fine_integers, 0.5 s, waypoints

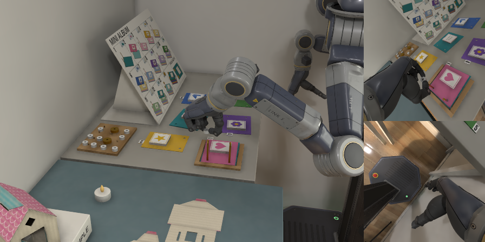R 102 -169 761, -65 4 -76, 76 7 -64, 96, tips 15 -12 123, 21 106 124, 4 106 125, -13 107 122, -28 104 102. L 404 331 882, -8 -17 -98, -89 45 -1, 4, tips 18 -33 106, 18 -59 108, 6 -45 63, -10 -43 56, -22 -42 51. Base. Camera 273 1249 1401, 19 -87 -46, -98 -21 0
10181,-16879,76134,-17399,-18425,5931,9600,1494,-1203,12306,2111,10565,12424,395,10633,12532,-1255,10669,12162,-2816,10436,10223,40394,33119,88230,15615,-25364,1618,360,1785,-3311,10622,1814,-5889,10828,630,-4454,6278,-1010,-4328,5585,-2195,-4175,5111,0,0,0

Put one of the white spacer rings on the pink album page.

10180,-16880,76111,-17381,-18420,5920,9600,1492,-1200,12307,2112,10562,12425,393,10631,12533,-1256,10666,12164,-2816,10434,10224,39974,33274,87438,15428,-25357,1538,0,1811,-3857,10346,1928,-5301,10533,631,-4405,6303,-1033,-4267,5597,-2137,-4129,5119,2,0,-1
